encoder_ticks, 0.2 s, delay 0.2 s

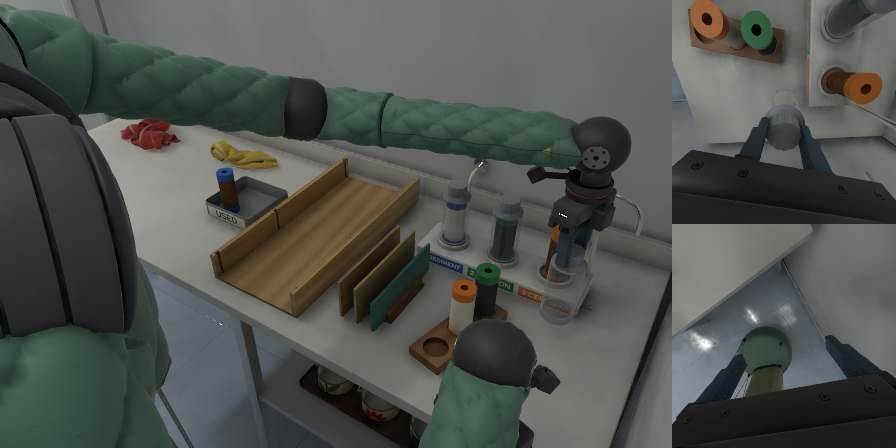R joints -10 27 -8 133 28 -115 27, 456 -295 131, 0 0 -100, 0 -100 0, 110. L joints 64 8 -75 72 -118 92 153, 841 -146 201, 0 0 -100, 100 4 0, 41. Torso joints 944. Base. Camera 113 -533 804, 44 69 -58, 82 -57 -6
1935,2360,1952,3562,2362,741,2352,110,2778,2133,1191,2872,707,3093,3794,41,944,0,0,2048

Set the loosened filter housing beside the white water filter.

1935,2360,1952,3562,2362,741,2352,110,2753,2124,1175,2837,688,3053,3777,1,944,0,0,2048
